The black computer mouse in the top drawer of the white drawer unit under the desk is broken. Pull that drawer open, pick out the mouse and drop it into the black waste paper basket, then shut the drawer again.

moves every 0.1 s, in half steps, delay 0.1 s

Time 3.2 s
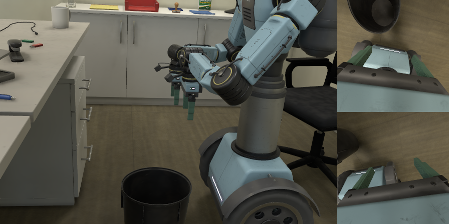C521 R515641661499600501489499599110e582587695 L527628584500600501489500599110e552578514

R500540500e500540500 L500540500e500540500
R500538500e500540500 L500538500e500540500
R500536500e499540502 L500536500e498540499
R500530500e499540504 L500530500e496538499
R500522500e499532502 L500522500e496530499
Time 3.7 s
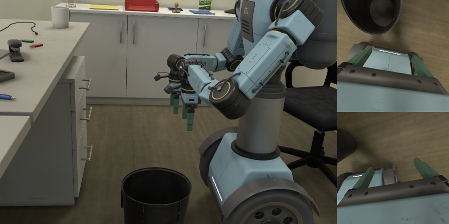C521 R515651661499600501489499599110e582598695 L527638584500600501489500599110e551589514

R500514500e500518500 L500514500e498518499
hold
hold
hold
hold
R472488505504486507460 L502500478
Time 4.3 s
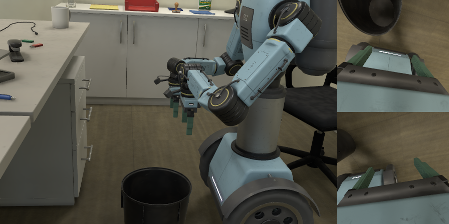C521 R515654661499600501489499599110e582600695 L527640584500600501489500599110e551591514

R442474509511472513460 L503496455
R429468510514468516460 L506496439
R431470511514468518460 L507494434
R431470511512468518462 L507494427
R431468511512468516500 L507494425
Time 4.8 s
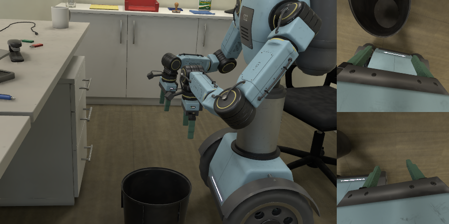C521 R500647664485598509465486593057e570597698 L528639570500600501489499599110e556588499

R431468509512468518500 L508494423
R431468509512468518500 L508494423
R430468508512468518500 L505492425
R430466508514468518500 L506492423
R431468509514468516500 L508494423e534460441
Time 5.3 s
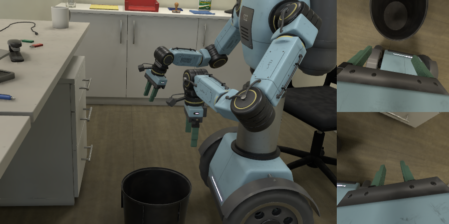C521 R481638667467593514443469576040e560591700 L530637550500600501489499599110e566581482

R432468507512468516500 L508494423
R431468509512468518500 L507494425
R432466507512468518500 L507492425
R430466506512468518500 L508492423
R430466506512468518500 L508494423
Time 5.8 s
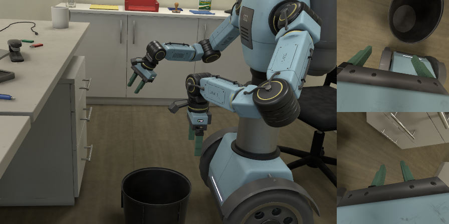C521 R462629669449585512430451551040e552586702 L531635529500600501490499599110e576569468

R433466505512468518500 L506494423
R433466505512468518500 L506492423
R431470504512468518500 L507492425
R429472504512468518500 L507494427
R429478502512468516500 L507494434
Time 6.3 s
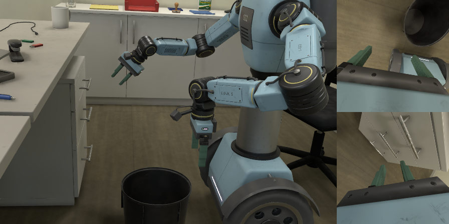C521 R443620671434575504428435522040e545580702 L533633509500600501490500599110e587557460

R427486501514468518500 L505494441
R430504498512468518500 L505496450
R438518494510470515500 L504496460
R464514495508482510500 L502498478
R488506497
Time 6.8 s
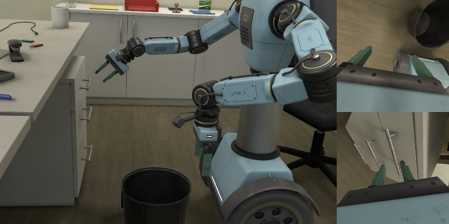C521 R425620671424565492435424494040e537577698 L534632495500600501490499599110e592550457

hold
hold
R483516495
R465530491
R457538489
